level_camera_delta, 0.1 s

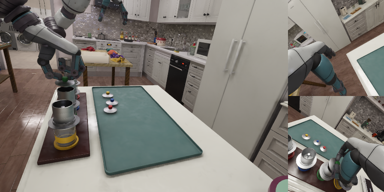R -238 179 485, 1 100 1, 94 -1 35, 3, tips 24 40 133, 27 73 136, 9 55 79. L -184 -32 991, 0 100 0, -92 0 -38, 119, tips 22 14 152, 30 -130 154, 6 -130 154. Camera 353, 4 39 92, 99 -11 0

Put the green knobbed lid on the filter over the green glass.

R501504499499500500497t500502500i500496498m500500504 L501501502500500500500
